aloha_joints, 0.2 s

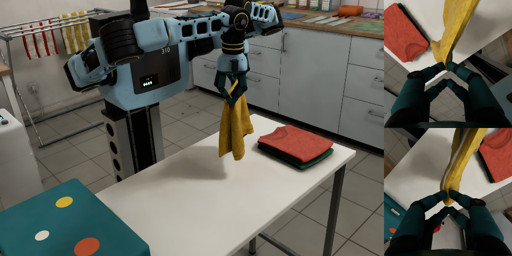R joints 118 3 -96 81 120 -94 22, 403 58 273, -3 -5 -100, 57 82 -6, 0, tips 18 -8 131, 19 8 132, -19 6 132, -19 -3 132. L joints 105 64 -73 136 -59 103 -48, 293 186 273, -4 -6 -100, -57 -82 7, 0, tips 19 5 132, 19 -11 132, -19 -6 130, -19 3 131. Torso joints 662. Base. Camera 1087 -632 688, -69 55 -47, 64 76 -6
[1.841, 1.122, -1.270, 2.366, -1.035, 1.805, -0.839, 0.00, 0.019, 0.005, 0.132, 0.019, -0.011, 0.132, -0.019, -0.006, 0.130, -0.019, 0.003, 0.131, 2.066, 0.052, -1.674, 1.415, 2.088, -1.635, 0.380, 0.00, 0.018, -0.008, 0.131, 0.019, 0.008, 0.132, -0.019, 0.006, 0.132, -0.019, -0.003, 0.132, 0.662, 0.000, 0.000, 0.000]

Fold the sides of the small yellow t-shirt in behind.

[1.811, 1.159, -1.248, 2.357, -1.025, 1.833, -1.042, 0.00, 0.018, -0.030, 0.105, 0.019, 0.035, 0.092, -0.019, 0.034, 0.093, -0.019, -0.038, 0.092, 2.090, 0.075, -1.674, 1.493, 2.139, -1.629, 0.598, 0.00, 0.018, 0.025, 0.108, 0.019, -0.038, 0.090, -0.019, -0.038, 0.090, -0.019, 0.042, 0.088, 0.662, 0.000, 0.000, 0.000]
